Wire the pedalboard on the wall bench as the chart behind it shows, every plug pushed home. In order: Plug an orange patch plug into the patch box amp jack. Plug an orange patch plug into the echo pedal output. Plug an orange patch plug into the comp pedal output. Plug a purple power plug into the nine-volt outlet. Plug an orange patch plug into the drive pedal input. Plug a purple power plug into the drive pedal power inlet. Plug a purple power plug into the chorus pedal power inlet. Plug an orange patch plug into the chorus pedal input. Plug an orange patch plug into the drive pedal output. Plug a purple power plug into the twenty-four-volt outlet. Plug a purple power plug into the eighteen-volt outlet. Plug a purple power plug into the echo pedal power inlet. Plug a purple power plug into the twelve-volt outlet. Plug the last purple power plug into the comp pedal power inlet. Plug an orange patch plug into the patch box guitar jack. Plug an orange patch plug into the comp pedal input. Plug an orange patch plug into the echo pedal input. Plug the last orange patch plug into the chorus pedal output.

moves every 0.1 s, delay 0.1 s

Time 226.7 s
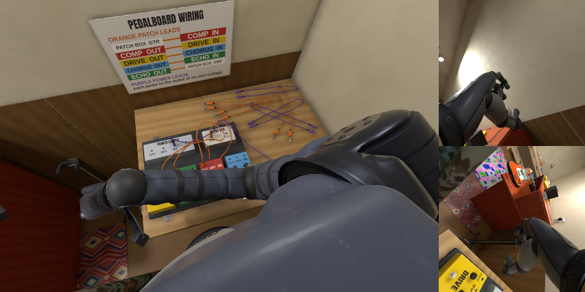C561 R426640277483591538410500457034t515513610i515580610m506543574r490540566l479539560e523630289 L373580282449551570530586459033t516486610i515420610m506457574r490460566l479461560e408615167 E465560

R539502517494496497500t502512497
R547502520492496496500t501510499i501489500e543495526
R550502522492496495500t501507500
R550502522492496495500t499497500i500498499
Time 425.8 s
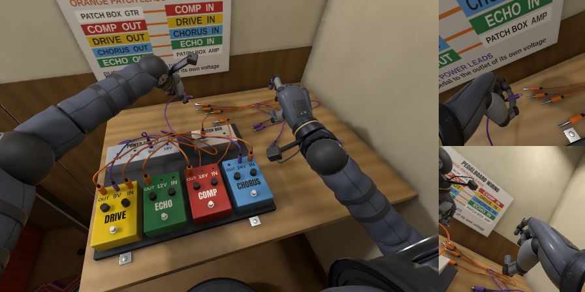C548 R534584360475550583486414548034t515513610i515581611m507543574r490540566l478539560e604620264 L467604392527595513522507403000t519465606i519445608m507455563r490457556l478458551e416566292 E484548

L490489495500517509500e491489497
L491489495500516509500
L491488494500516508500
L491489494500516508500
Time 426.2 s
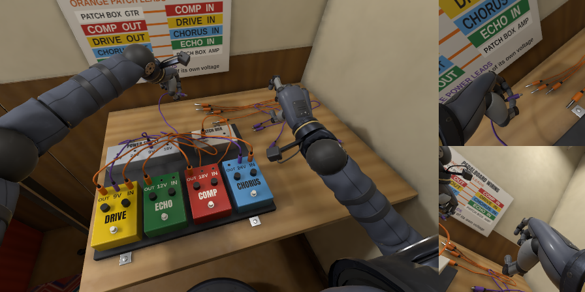C548 R534584360475550583486414548034t515513610i515581611m507543574r490540566l478539560e604620264 L463600389518598508500509400000t519465606i519445608m507455563r490457556l478458551e414562291 E484548

L491489494501516508500
L491489494500516508500
L490489494500516508500
L490489494501517508500
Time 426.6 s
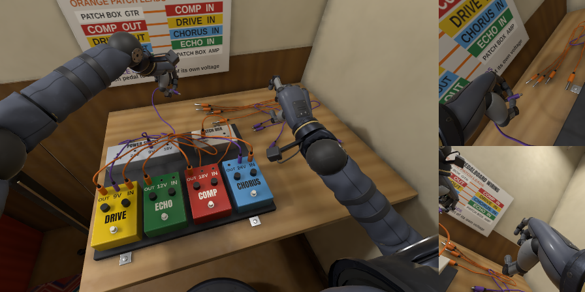C548 R534584360475550583486414548034t515513610i515581611m507543574r490540566l478539560e604620264 L459595386507600505471507404000t519465606i519445608m507455563r490457556l478458551e411559290 E484548

L490489494501517509500
L491489494501516508500
L492491492502516507500
L491493490503517507500
